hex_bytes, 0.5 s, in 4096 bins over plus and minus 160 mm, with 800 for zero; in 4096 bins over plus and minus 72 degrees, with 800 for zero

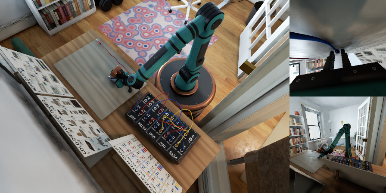R -157 1090 675, -70 57 43, -52 0 -85, 21. Base. Camera 1113, 5 89 44, 100 -6 0

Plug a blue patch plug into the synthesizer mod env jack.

6F380C7207EF7FD801FF2800800800
